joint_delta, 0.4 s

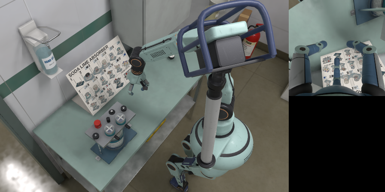R joints -20 5 114 -6 47 -15, 394 135 213, 9 0 -100, 78 62 8, 59, tips 0 -38 146, 32 19 146, -32 19 146. Torso joints 247. Base. Camera -167 767 1283, 37 -47 -80, -78 -62 0

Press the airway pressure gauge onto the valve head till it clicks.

R640485573535413448501t500500500i501500500m500500500 B500500500
